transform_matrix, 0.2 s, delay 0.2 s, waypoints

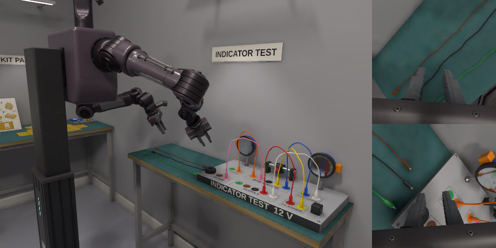R 516 -251 973, 62 -1 -78, 63 -59 50, 26. L 502 64 977, 51 -11 -85, -70 -63 -34, 28. Base. Camera -393 -1064 1316, 67 71 -21, 73 -69 1
right matrix: 0.466 0.630 0.620 0.516 0.807 -0.590 -0.007 -0.251 0.362 0.504 -0.784 0.973; gripper: 0.026
left matrix: 0.499 -0.700 0.511 0.502 -0.769 -0.630 -0.111 0.064 0.399 -0.337 -0.853 0.977; gripper: 0.028
base: 0.000 0.000 0.000

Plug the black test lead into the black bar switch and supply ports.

right matrix: 0.242 0.721 0.650 0.517 0.970 -0.181 -0.160 -0.247 0.002 0.669 -0.743 0.934; gripper: 0.029
left matrix: 0.300 -0.816 0.495 0.523 -0.951 -0.297 0.086 0.127 0.077 -0.496 -0.865 0.931
base: 0.000 -0.001 0.000
